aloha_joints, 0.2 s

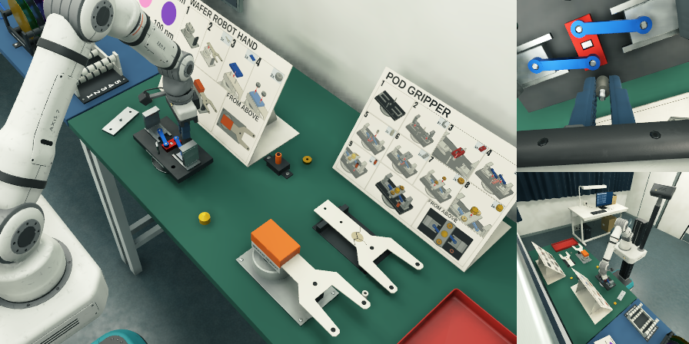R joints -21 45 102 0 34 36, 567 191 71, -2 0 -100, 27 96 0, 13. Torso joints 605. Base. Camera 24 -737 1142, 42 49 -76, 75 -66 0
[-0.359, 0.783, 1.774, 0.008, 0.599, 0.621, 0.12, 0.605, 0.000, 0.000, 0.000]

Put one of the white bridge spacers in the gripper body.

[-0.359, 0.793, 1.774, 0.008, 0.589, 0.621, 0.00, 0.605, 0.000, 0.000, 0.000]
